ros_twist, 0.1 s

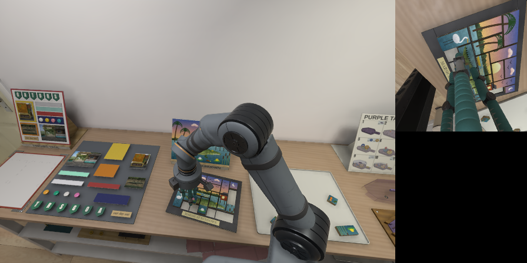R 384 253 70, 0 -1 -100, 96 27 0, 40. Base. Camera 23 179 777, 73 8 -67, 11 -99 0

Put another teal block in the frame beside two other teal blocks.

twist: {linear: {x: -0.041, y: 0.103, z: -0.057}, angular: {x: 0.00, y: -0.01, z: 0.23}}
gripper: {position: 0.037}
cmd_vel: {linear: {x: 0.000, y: 0.000}, angular: {z: 0.00}}
